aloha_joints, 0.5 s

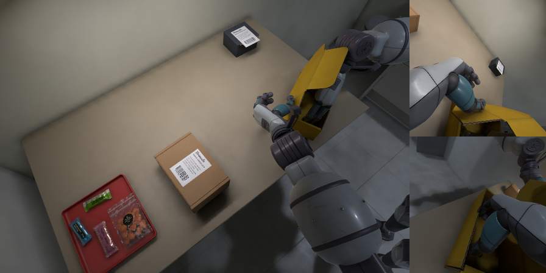R joints 62 44 -44 98 80 -68 -52, 692 -173 22, 11 0 -99, 12 99 1, 91, tips 20 2 153, 30 113 154, 6 113 155. L joints 86 33 -75 82 98 -29 65, 832 -75 144, -19 -94 -29, -91 6 41, 47, tips 23 -26 153, 30 -94 155, 6 -94 155. Torso joints 470. Base. Camera 846 434 776, 22 -40 -89, -91 -41 -4
[1.504, 0.578, -1.313, 1.435, 1.709, -0.506, 1.126, 0.40, 0.023, -0.026, 0.153, 0.030, -0.094, 0.155, 0.006, -0.094, 0.155, 1.076, 0.768, -0.762, 1.705, 1.401, -1.193, -0.903, 0.76, 0.020, 0.002, 0.153, 0.030, 0.113, 0.154, 0.006, 0.113, 0.155, 0.470, 0.000, 0.000, 0.000]

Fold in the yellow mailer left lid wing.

[1.506, 0.529, -1.316, 1.408, 1.691, -0.508, 1.135, 0.27, 0.022, -0.032, 0.153, 0.030, -0.084, 0.155, 0.006, -0.084, 0.155, 1.069, 0.765, -0.766, 1.696, 1.395, -1.186, -0.911, 0.75, 0.022, 0.003, 0.153, 0.030, 0.113, 0.154, 0.006, 0.113, 0.155, 0.469, 0.000, 0.000, 0.000]
